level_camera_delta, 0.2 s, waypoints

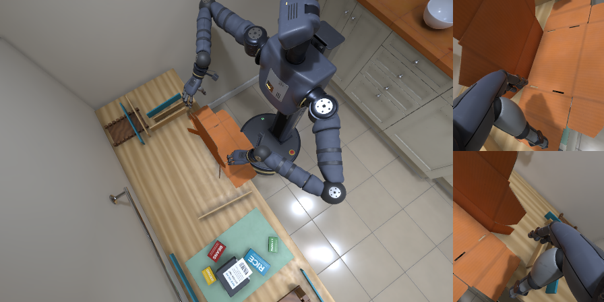R -212 1020 632, 2 100 -8, -71 -4 -70, 96, tips 15 -10 124, 21 101 126, 4 104 125, -13 104 122, -28 103 103. L 24 1093 313, 7 100 -1, 98 -7 -21, 96, tips 15 12 123, 21 -106 124, 4 -107 125, -12 -106 122, -28 -103 103. Base. Camera 1995, -5 95 31, 100 5 0

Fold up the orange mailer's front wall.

R512536489499496506483t500513501i500491500m500488500r500488500l501493503 L481506512499516499500t501500500i500499500m500500500r500500500l500499499 B500500500
